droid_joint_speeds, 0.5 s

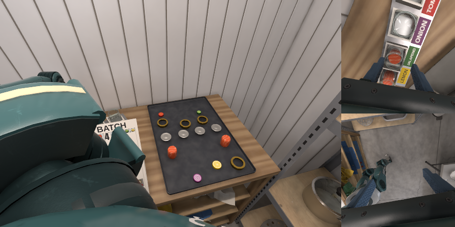R joints 77 140 -42 135 -54 108 -155, 112 -427 437, 0 0 -100, -34 -94 0, 110. L joints 108 121 -120 67 -93 73 -52, 82 737 124, 0 -1 -100, -3 -100 1, 61. Torso joints 498. Base. Head 50 42. Camera 83 64 633, 48 57 -67, 77 -64 0

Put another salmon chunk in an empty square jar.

[0.00, 0.00, 0.01, 0.00, 0.00, 0.00, 0.00, 0.00, -0.02, -0.04, 0.01, 0.64, -0.14, -0.05, 1.30, 0.48, -0.002, 0.000, 0.000, 0.000, 0.00, 0.00]
